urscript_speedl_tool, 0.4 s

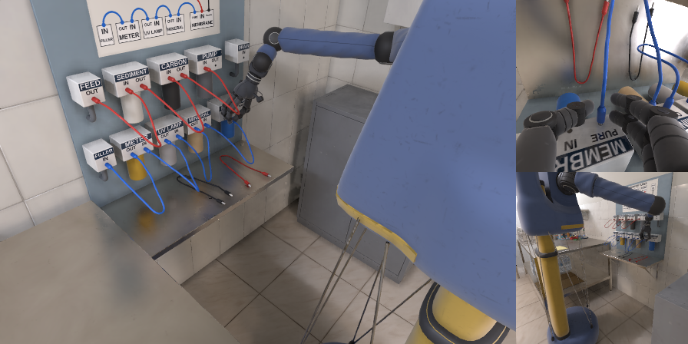R -80 657 1330, -44 90 -6, -62 -35 -71, 24, tips 0 -23 176, 15 23 178, -15 23 178. Base. Camera 1644, 3 57 82, 100 -4 0

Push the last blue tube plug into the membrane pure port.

speedl(in_tool([-0.002, 0.002, 0.003, 0.00, 0.00, 0.00]), a=5)
rq_move(229)
set_thumb([0.000, 0.009, 0.000])
set_index([0.000, -0.012, 0.000])
set_middle([0.000, -0.009, 0.000])
set_base([0.000, 0.000, 0.000])
